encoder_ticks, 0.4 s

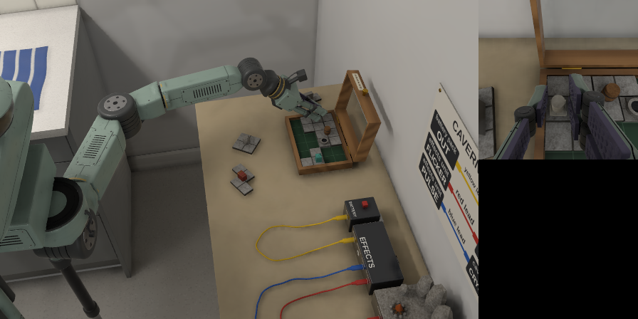R joints -80 89 87 70 84 44 11, 856 449 860, 75 2 -67, 3 -100 0, 23. Torso joints 600. Camera 590 -692 1976, 2 66 -75, 99 -9 -6
1140,3057,3040,2847,3001,2554,2177,23,600

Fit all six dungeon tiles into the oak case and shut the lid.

1132,3087,3026,2825,2997,2563,2146,40,600
